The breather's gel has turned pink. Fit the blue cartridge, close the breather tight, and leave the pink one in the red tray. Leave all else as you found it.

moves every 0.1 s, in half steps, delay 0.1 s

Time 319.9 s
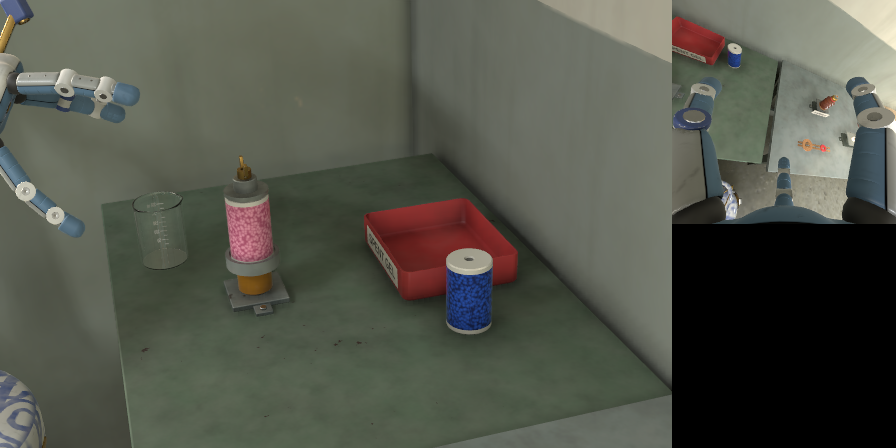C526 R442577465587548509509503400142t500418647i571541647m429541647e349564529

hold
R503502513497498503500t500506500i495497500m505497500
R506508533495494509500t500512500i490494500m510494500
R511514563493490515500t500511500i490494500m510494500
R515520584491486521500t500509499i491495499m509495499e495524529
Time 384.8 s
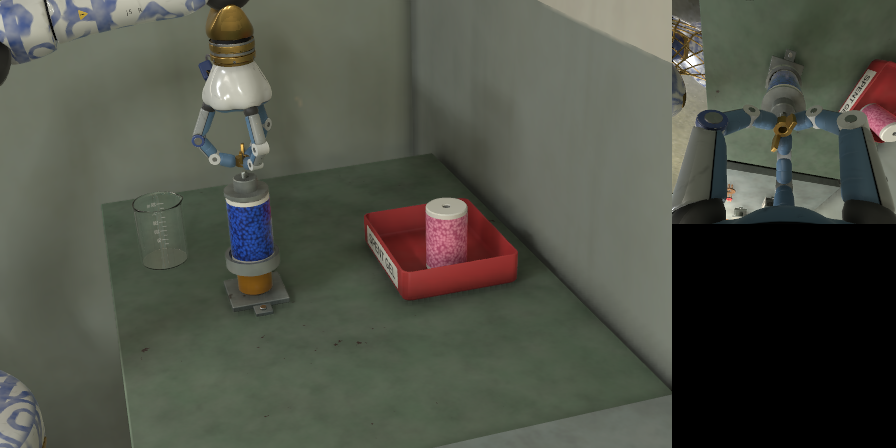C526 R463625560500600500600500504015t500483632i513507632m487507631e386575534

R500512500
R501512498
Ri496496497
hold
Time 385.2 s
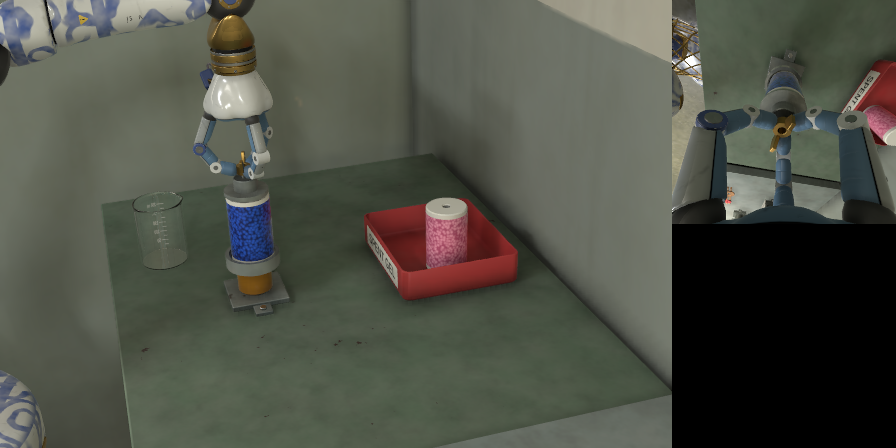C526 R463627560500600500600500504015t500483632i512507631m487507631e386575535

hold
R499502502500524500500
R499502502500550500500
R500502500500580500500
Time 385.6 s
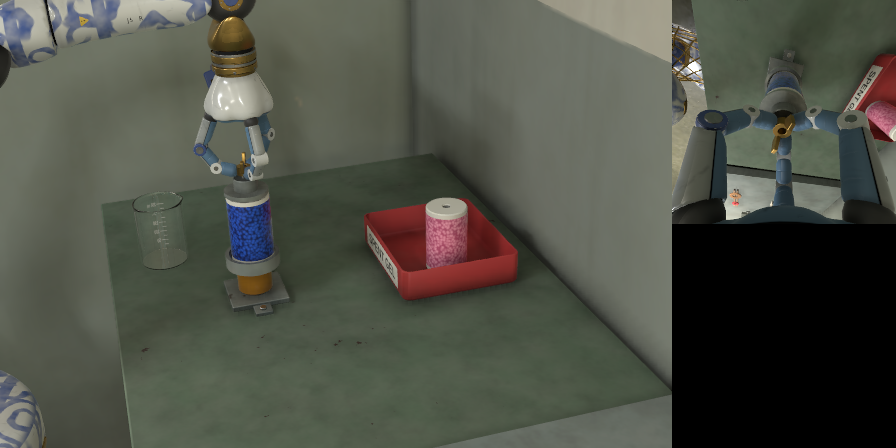C526 R463628560500600500600500493015t500483632i513507631m487508631e386576535

R500502500500602500500
R499500502498612499500
R499500502498610499500
R499500502500594500500
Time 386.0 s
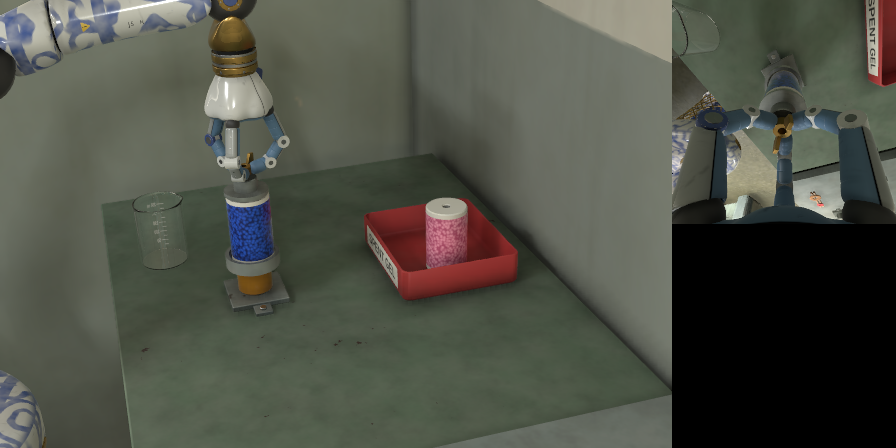C526 R463628560500600500571500430015t500483632i513506631m487508631e386579539

R499500502500570500500
R499502502500538500500m504494496
hold
Ri495498497
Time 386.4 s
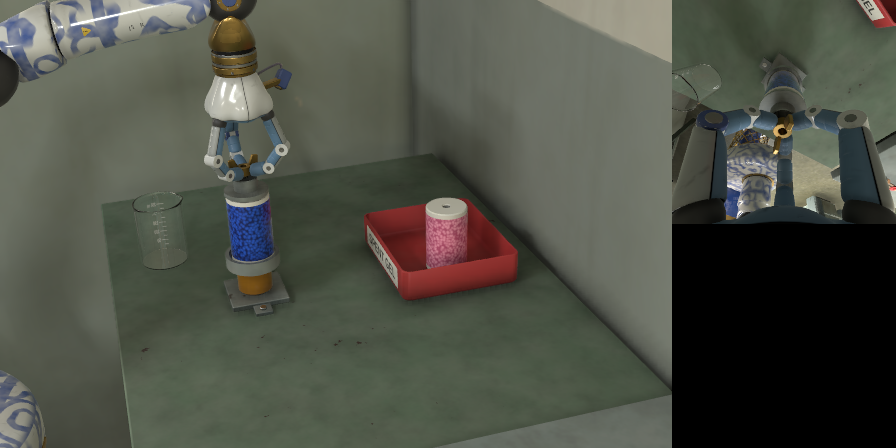C526 R463628560500600500537500407015t500483632i513506631m487509631e386582541

hold
Ri495499498m504494497
Rt500497504i502502505m498498505
Rt500475516i521513517m478509517
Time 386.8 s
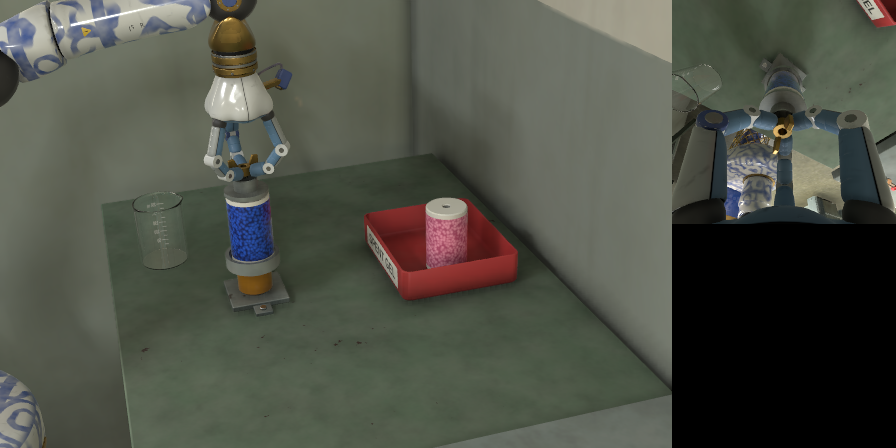C526 R463628560500600500537500407015t500483632i513507631m487508631e386582541

Rt500454518i540524518m462520518
Rt500443511i548528512m451528512
Rt500459500i541524501m458525503
Rt500478497
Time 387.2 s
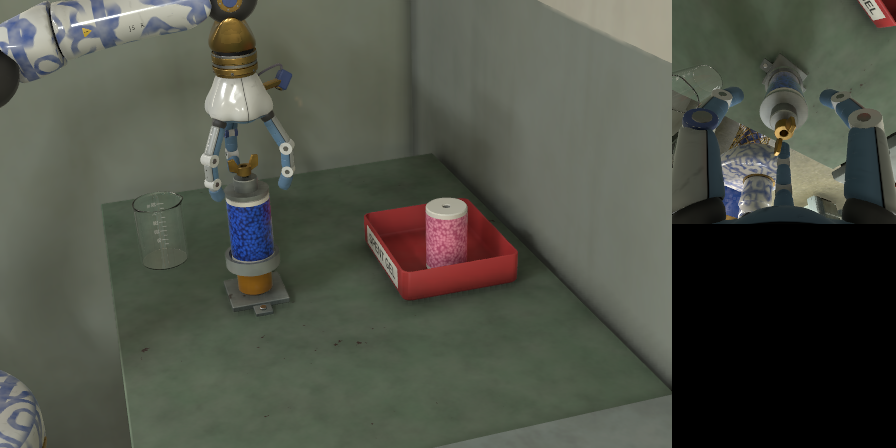C526 R463628560499600500537500407111t500433650i553531650m447530651e386582541

Rt500491498i512507497m488508497
hold
R500496500t500504499i499499499m500500499
R500490500500496500500t500511500i493496500m508495500
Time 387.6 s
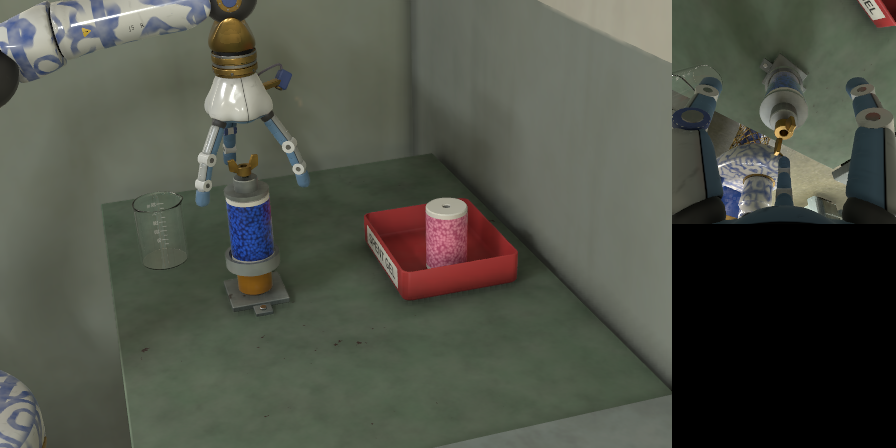C526 R463628560500600500536500407142t500419647i571541647m430541647e386582541

R501484498500490500500t500513500i490494500m509494500
R500484497500486500500t500511499i491495499m509495499
R498486499500488500500t500507499i491495499m508495499
R500488500500490500500t500504500i491495500m509495500
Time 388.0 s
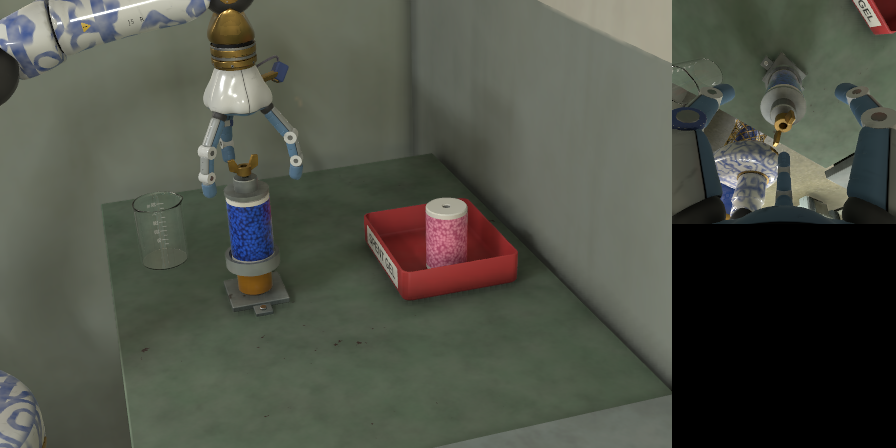C526 R463625560500600500543500410119t500433646i559534647m441534647e386581540

R500490500500492500500t500504500i490494500m510494500
R500492500500494500500t500505500i489494500m510494500
R500494500500496500500t500507500i490494500m510494500
R500496500t500508500i490494500m510494500
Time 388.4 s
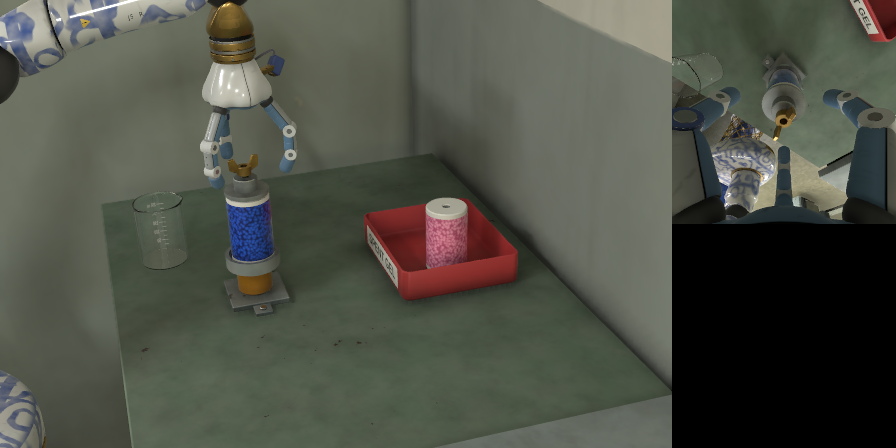C526 R463623560500600500547500412100t500438646i549528647m451528647e387580539

Rt500508500i490494500m510494500
Rt500508500i490494500m510494500
Rt500508500i490494500m511494500
Rt500509500i495497500m505497500
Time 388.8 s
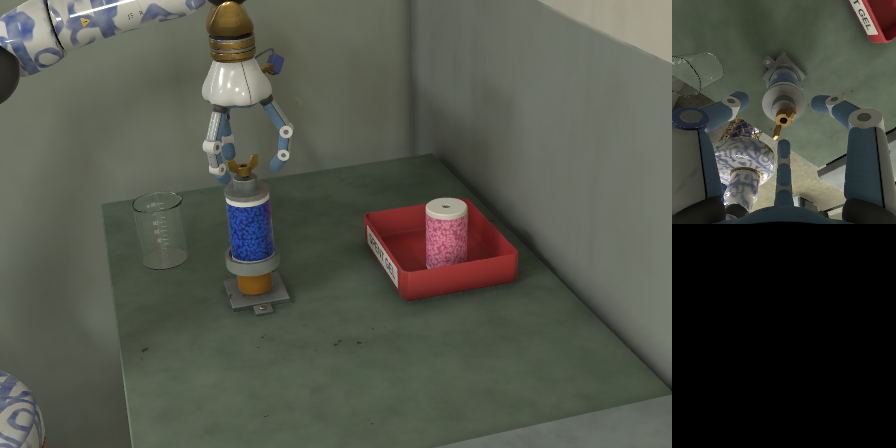C526 R463623560500600500548500412073t500449646i536521647m464520647e387580539

Rt500512500i495497500m505497500
Rt500512500i496498500
Rt500501500i498499499m502499499
Rt500503499i493496498m507496498
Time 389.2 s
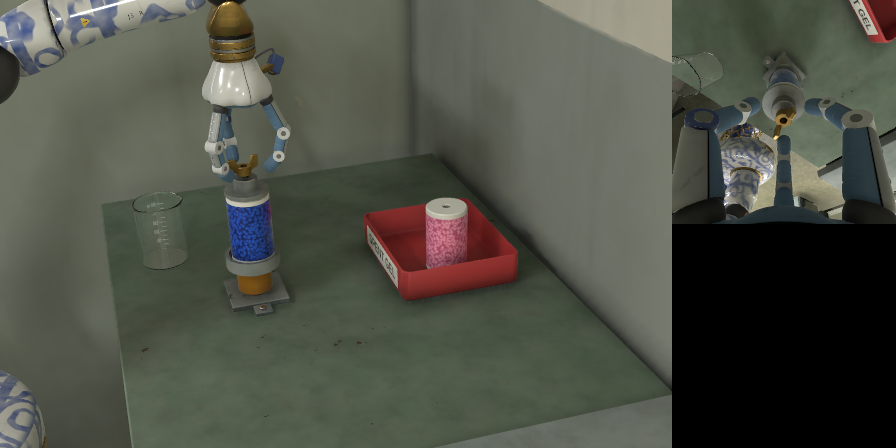C526 R463623560500600500548500412055t500463646i530517647m470517647e387580539

Rt500502500i499499500m501500500
Rt500504501
Rt500504501i502501501
Rt500502499i497499499m503498499
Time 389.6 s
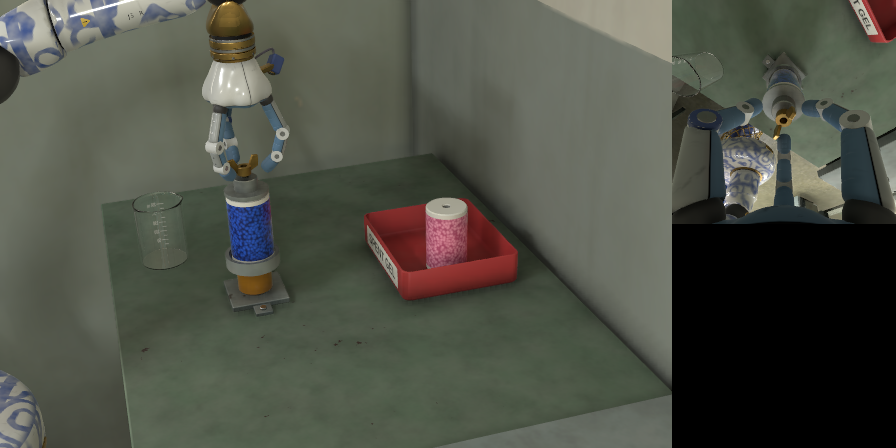C526 R463623560500600500548500412051t500464647i528516646m472516646e387580539

Rt500502500i501501500m499500500
R501500498t500501500
R508498493i502501501
R516496490
R526492490
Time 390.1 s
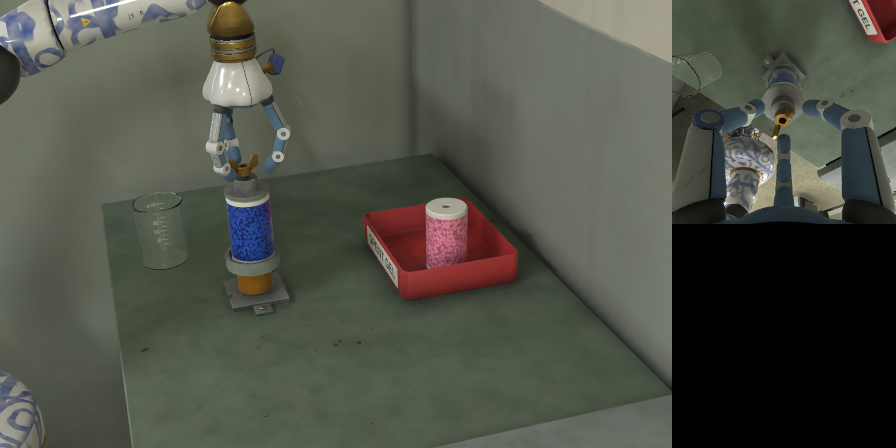C526 R463623559500600500548500412050t500467647i528517646m472516646e387580539

R533492491
R536494480
R534498468
R517500457
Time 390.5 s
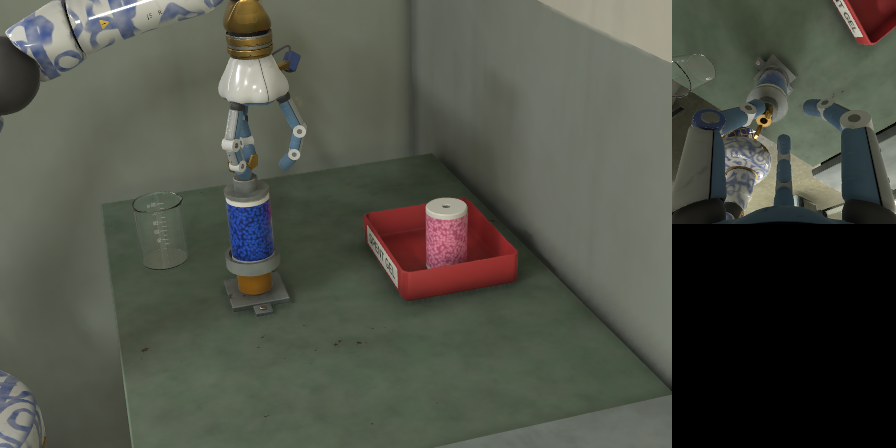C526 R469621557500600500548500412050t500467647i529517647m471516646e394582536

R496500451
R471500459t500504499
R456500475e443468503
R449500500t500504499e444474506
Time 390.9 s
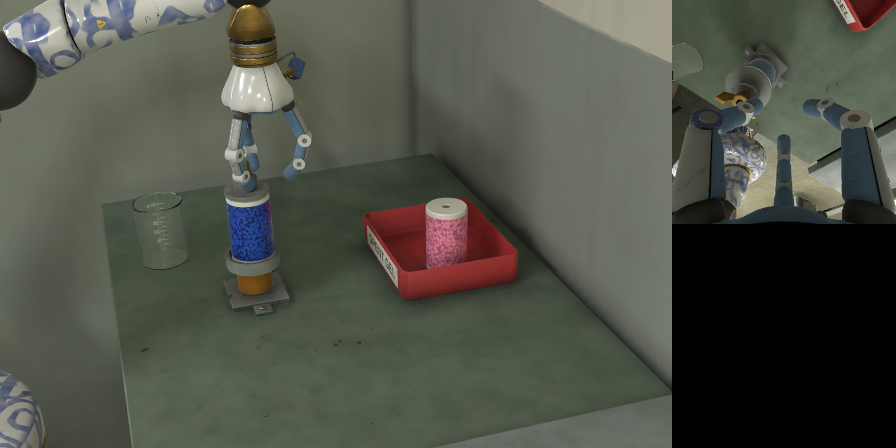C526 R470622548500600500548500412052t500465647i529517647m471516646e392579535

R454498525
R474500545
R496500553t500497501
R525502546t500495501
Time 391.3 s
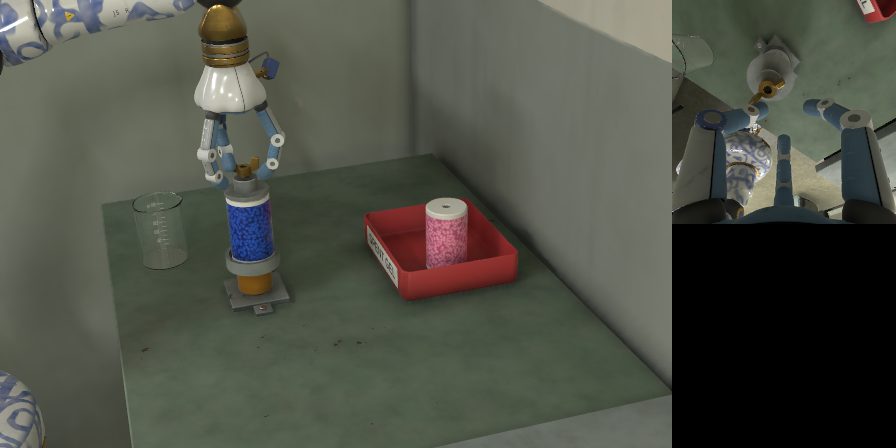C526 R461621551500600500548500412047t500472645i529517647m471516646e383576537

R543502530t500495501
R552502503t500495501
R546500478t500497501
R528500459
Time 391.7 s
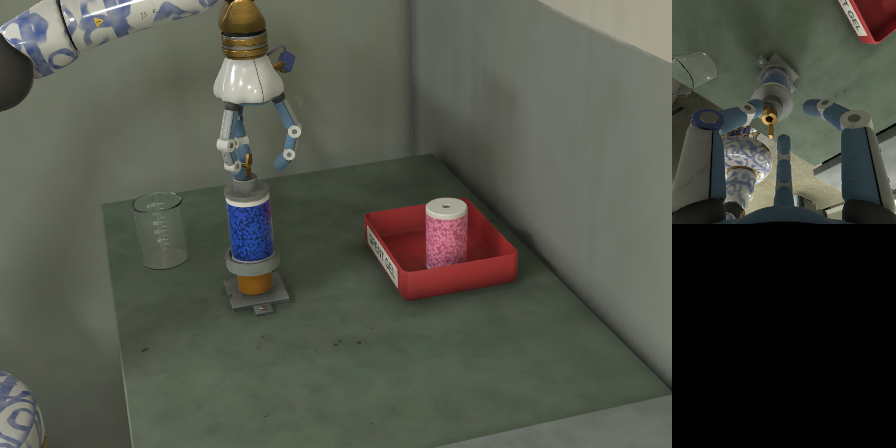C526 R468622558500600499548500413051t500465647i529517647m471516646e393581536

R509500451t500502500
R482500455t500504499
R462500464t500505499
R449500490t500506499
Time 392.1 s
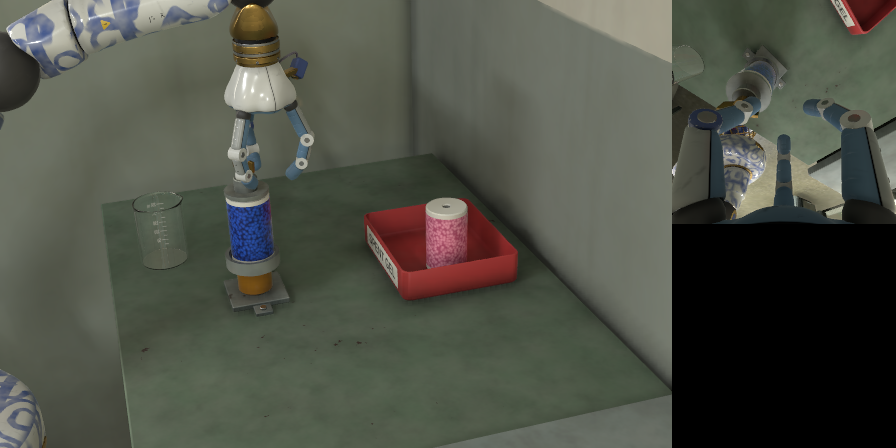C526 R471622550500600500548500412054t500462648i529517647m471516646e393579535

R449498513t500505499
R464500538
R485500550t500498500
R512502548t500496501
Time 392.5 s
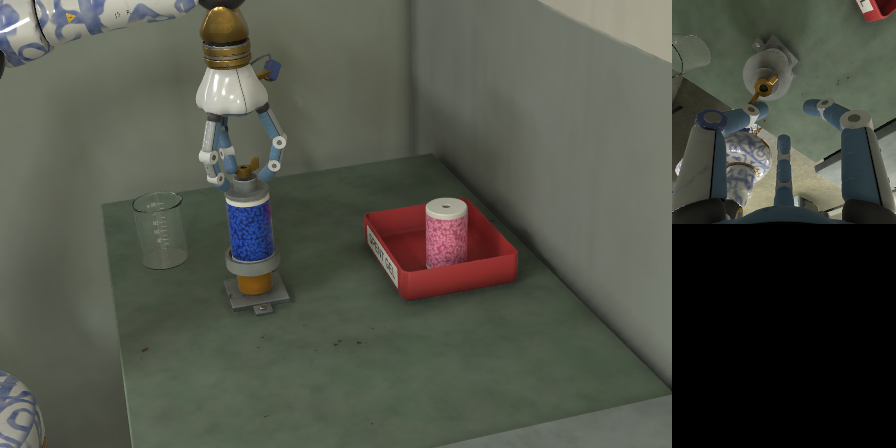C526 R462622550500600500548500412047t500472645i529517647m471516646e383576537

R533502539t500494501
R549502516t500494502
R550502492
R538500466
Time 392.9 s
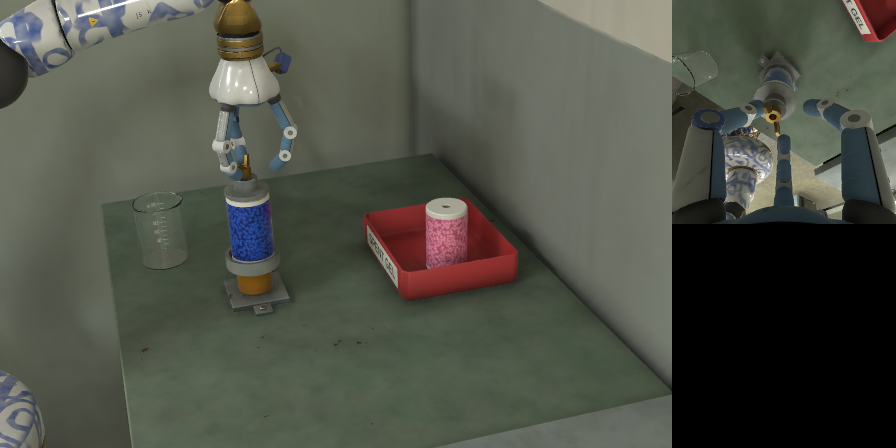C526 R467622558500600499548500412051t500466647i529517647m471516646e391581537

R519500451
R495498449t500503499
R470500458t500504499
R455500479t500506498
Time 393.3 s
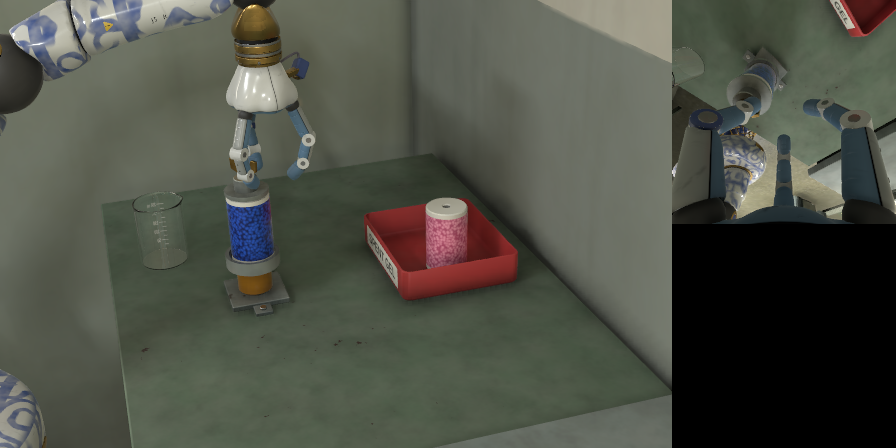C526 R471622550500600500548500412054t500462648i529517647m471516646e394580535

R448498501
R458498523t500502499
R474500535
R491502534t500497501
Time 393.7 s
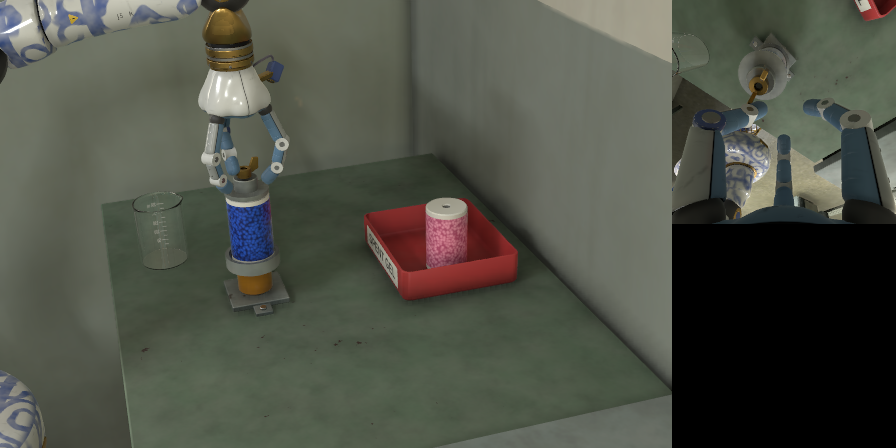C526 R462622549500600500548500412048t500471645i529517647m471516646e384576537

R500502526t500496502
Rt500495502
R501500506t500495502
Rt500495501
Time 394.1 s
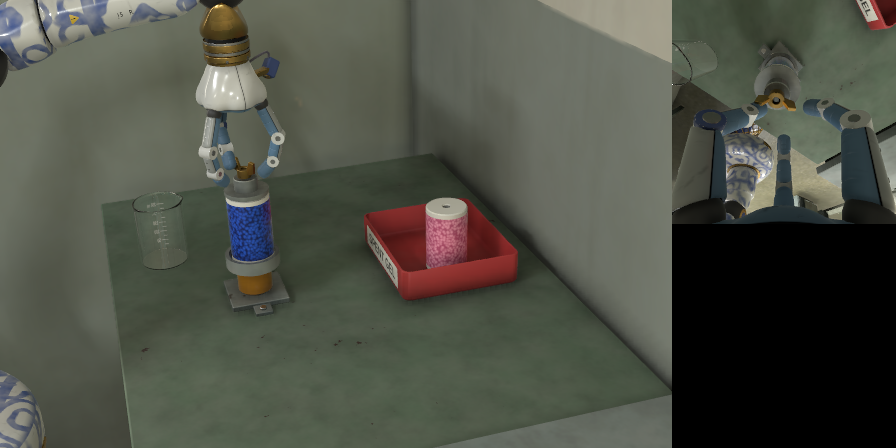C526 R461622554500600500548500412048t500470646i529517647m471516646e384577538

Rt500495501
hold
hold
R511500512
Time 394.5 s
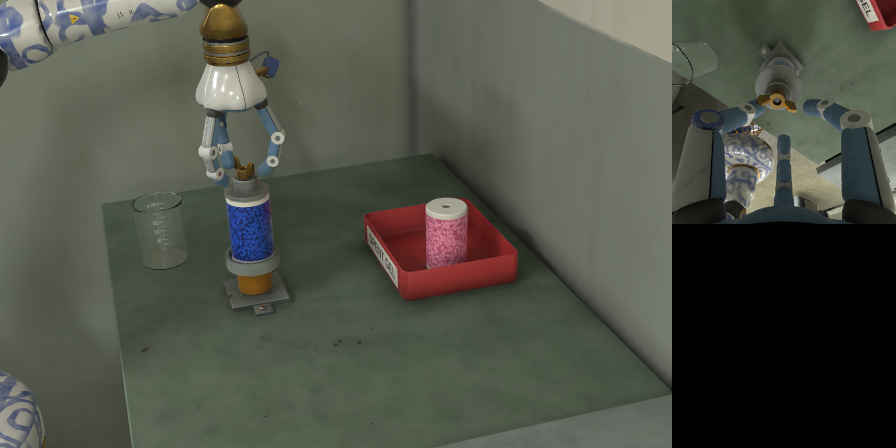C526 R461622554500600500548500412051t500466647i529517647m471516646e384577538

R519500521
R515502517
Rt500499500
R502500501
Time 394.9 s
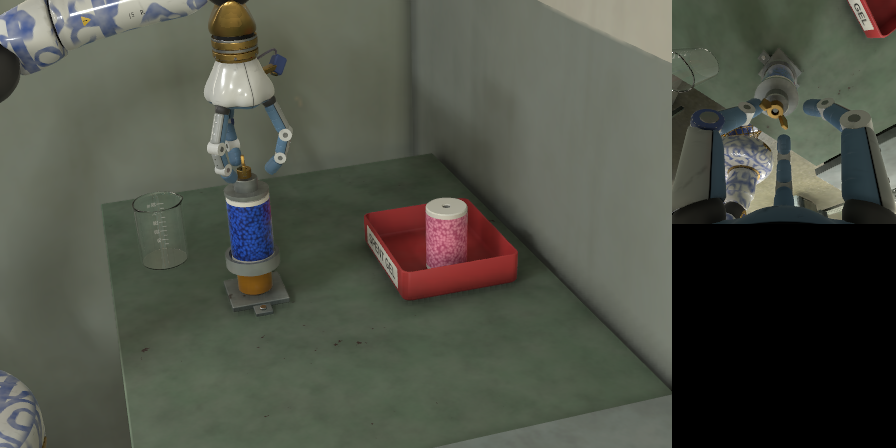C526 R464622557500600500548500412052t500465647i529517647m471516646e387579538

Rt500501500
hold
Rt500502500
R503500500
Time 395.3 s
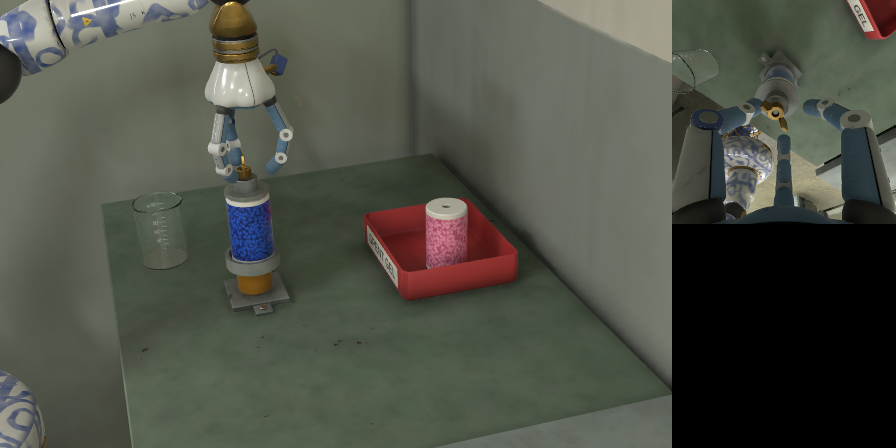C526 R464622557500600500548500412052t500465647i529517647m471516646e388579538

R515498504t500502499
R525500504t500502499
R530500498t500503499
R525500492
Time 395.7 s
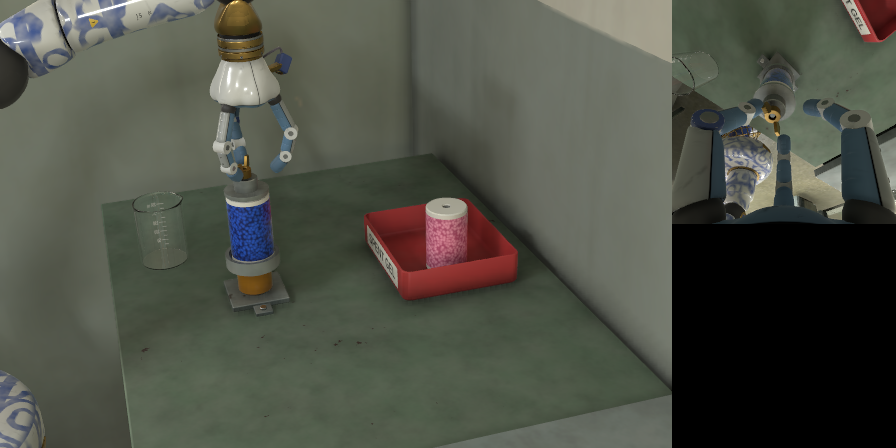C526 R466622558500600500548500412051t500466647i529517647m471516646e391581538

R513500493
R505500497
hold
Rt500503499
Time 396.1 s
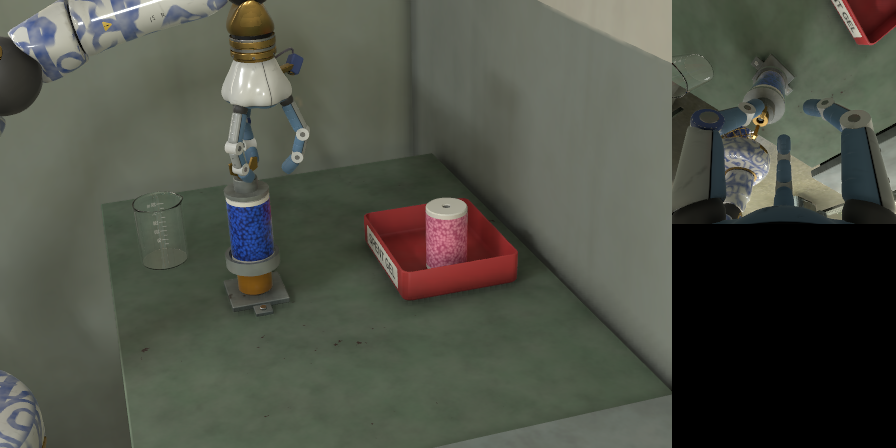C526 R469622557500600500548500412051t500466647i529517647m471516646e394582536

R503500497
R510500490
R515500481t500503500
R512500476
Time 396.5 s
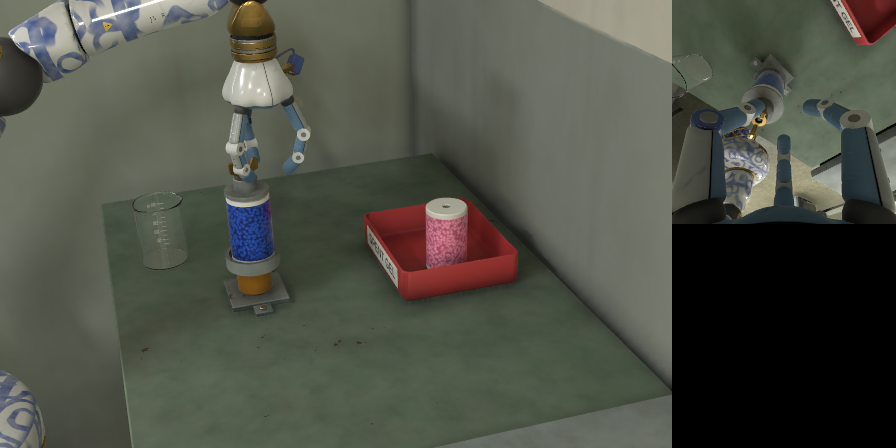C526 R470622556500600500548500412051t500466646i529517647m471516646e395582536

R506498477t500504500
R501498486
R501500493t500505499
hold
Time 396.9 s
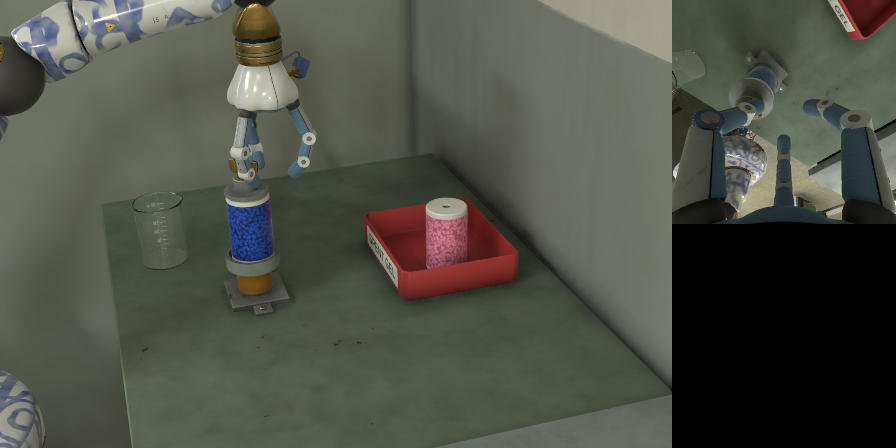C526 R472622552500600500548500412051t500466647i529517647m471516646e395581535

hold
hold
R497500487t500503498
R493498477
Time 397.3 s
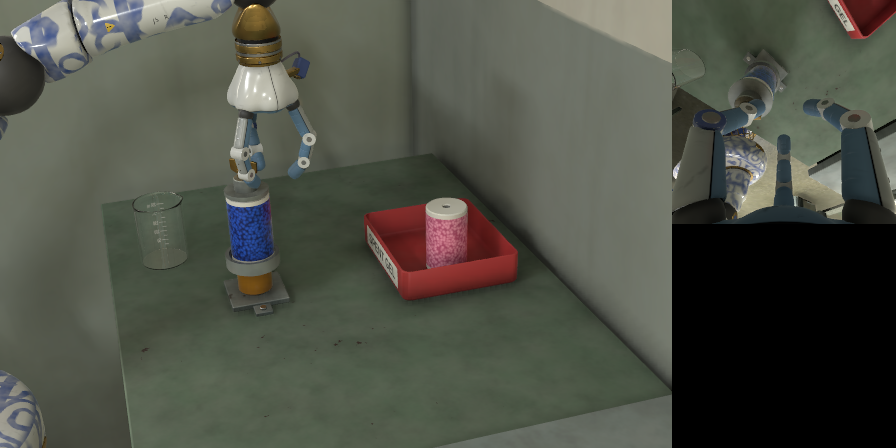C526 R472622552500600500548500412050t500467647i529517647m471516646e395581535

R486498476
R479498481
R483500489
Rt500500501
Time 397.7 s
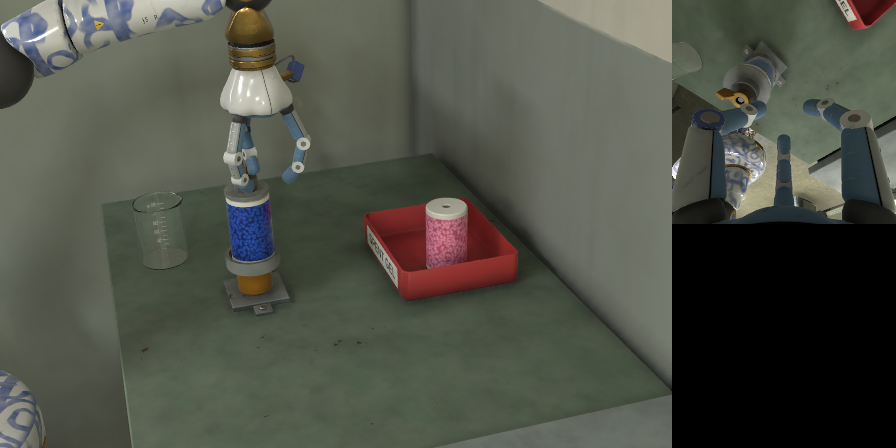C526 R470622548500600500548500412049t500469645i529517647m471516646e391579536

hold
Rt500498501
R497500497t500498501
R487500497t500497501
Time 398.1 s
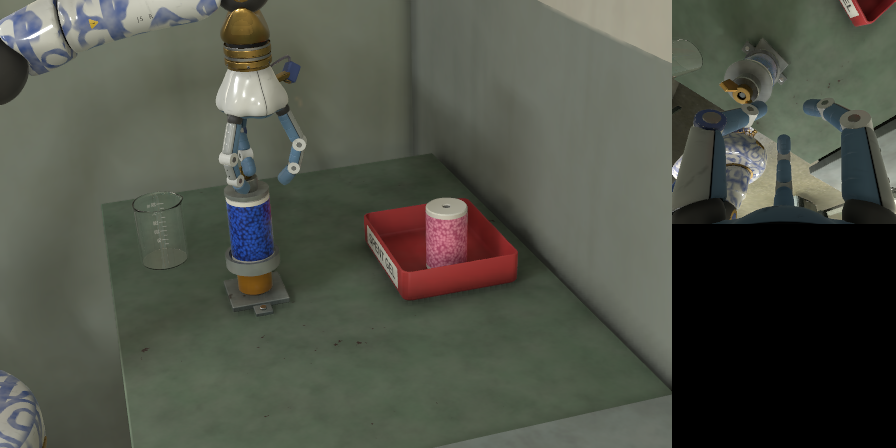C526 R469622548500600500548500412048t500470646i529517647m471516646e391578536

R477500497
R469500500t500497501
R468500505t500496501
R474500507t500492502
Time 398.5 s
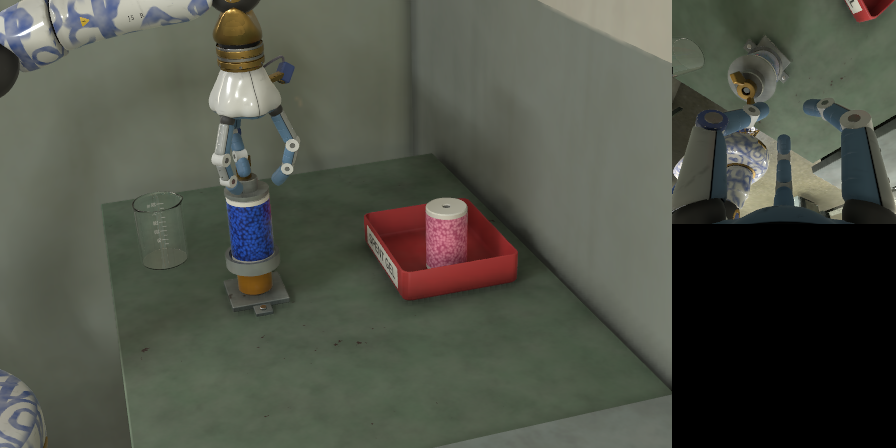C526 R466622547500600500546500411046t500474645i529517647m471516646e387577536

R482502506t500489503
Rt500485504
Rt500483504
R497504507t500480504i501500500
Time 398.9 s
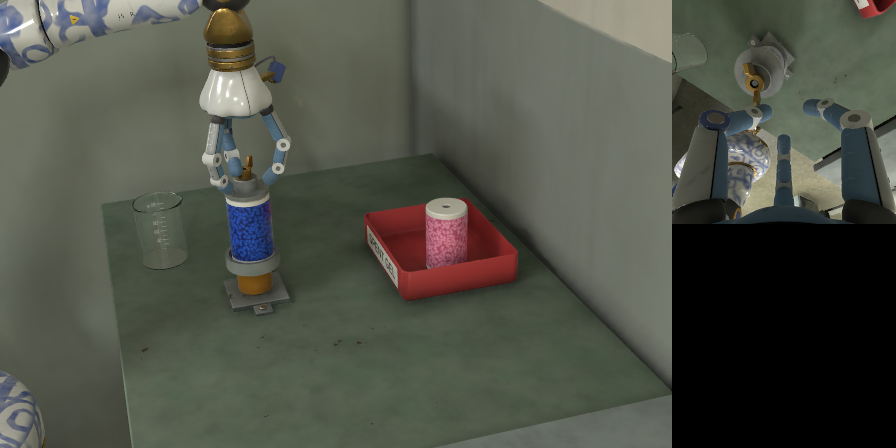C526 R464622547500600500547500412044t500476644i529517647m471516646e385576537

R507504495t500472503i506503500m494503500
R517500483t500466502i508505500m491505500
R514482489t500467501i507504500
R507464501501500498500t500474500m496503500
